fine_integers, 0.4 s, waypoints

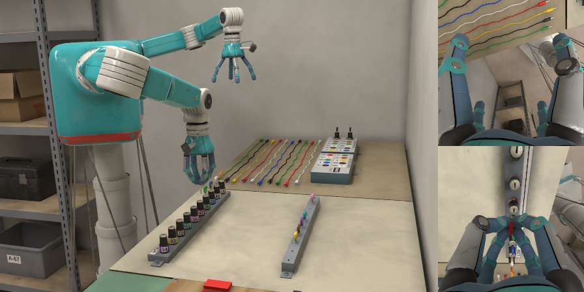R 277 -369 119, -1 -1 -100, -33 94 -1, 7, tips 0 -10 122, 10 0 122, 0 10 122, -10 0 122. L 459 108 342, 0 0 -100, 0 -100 0, 126, tips 0 73 123, 73 0 123, 0 -73 123, -73 0 123. Base. Camera 185 -1582 498, 12 97 -23, 99 -13 -5
27733,-36883,11912,5310,-30858,161,679,0,-1031,12213,1010,0,12211,0,988,12230,-1037,0,12192,45855,10810,34150,-31414,-6,25,12610,0,7272,12312,7278,0,12309,0,-7277,12309,-7280,0,12308,0,0,0

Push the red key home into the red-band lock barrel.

27338,-36345,11758,5301,-30795,10,0,0,-407,11891,210,-100,11811,0,75,11724,-237,-100,11793,45861,10798,34150,-31415,-7,10,12610,0,7272,12312,7278,0,12309,0,-7277,12309,-7280,0,12308,0,-2,-2
